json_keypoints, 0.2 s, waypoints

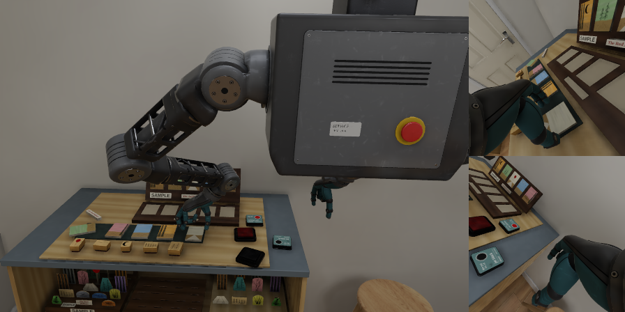R 394 -61 123, -1 0 -100, 94 34 -1, 53, tips 15 0 124, 15 93 125, 6 44 74, -10 40 66. L 372 371 48, -1 1 -100, -2 -100 -1, 65, tips 15 -7 124, 24 -86 125, 6 -87 125, -10 -40 66. Base. Camera -620 209 652, 95 3 -33, 4 -100 2
{"right": {"points": [395.1, -61.1, 242.8, 359.1, -73.0, 123.2, 428.1, -48.4, 122.5], "thumb": [15.2, 0.2, 124.5], "index": [15.2, 93.3, 125.3], "middle": [6.3, 43.6, 74.5], "ring": [-10.0, 40.5, 66.4]}, "left": {"points": [372.3, 369.9, 168.0, 370.7, 328.9, 47.5, 372.3, 413.6, 48.5], "thumb": [15.0, -6.8, 124.1], "index": [23.9, -86.4, 125.1], "middle": [6.2, -86.6, 125.2], "ring": [-10.3, -40.3, 65.7]}, "base": [0.0, 0.0, 0.000]}

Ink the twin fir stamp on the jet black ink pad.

{"right": {"points": [395.1, -60.5, 242.7, 359.2, -72.4, 123.1, 428.3, -47.8, 122.4], "thumb": [15.1, -0.1, 124.5], "middle": [6.3, 44.4, 74.3], "ring": [-10.0, 40.6, 66.4]}, "left": {"points": [365.6, 374.5, 188.0, 359.8, 333.9, 67.5, 370.2, 417.9, 68.5], "thumb": [15.1, -7.4, 124.1], "index": [23.8, -86.1, 125.1], "middle": [6.1, -86.3, 125.3], "ring": [-10.3, -40.1, 65.3]}, "base": [-0.1, 0.0, 0.000]}
